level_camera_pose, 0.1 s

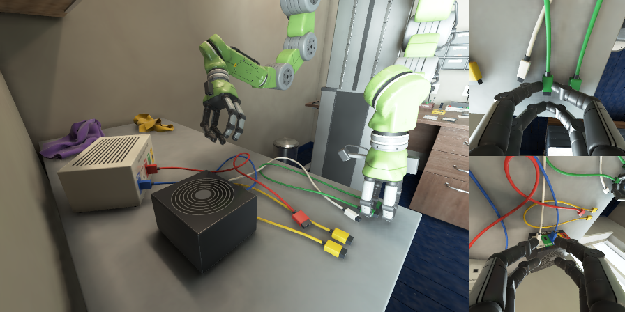R -29 179 519, 10 78 -61, 81 -42 -40, 23, tips 18 -20 146, 18 19 146, -18 19 146, -18 -20 146. L 311 308 373, 9 99 -9, 70 0 72, 10, tips 18 14 146, 18 -13 145, -18 -5 145, -18 5 146. Base. Camera 325, -1 41 91, 100 2 0
R493545380510578439581458460023t500500500i500500500m500500500r500500500 L578577343509599491570500572010t500500500i500500500m500500500r500500500 B500500500

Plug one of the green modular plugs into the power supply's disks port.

R493545381513577437580454460024i500501500 L578575343509599491570500571000t500468481i500542470m500540467r500460466
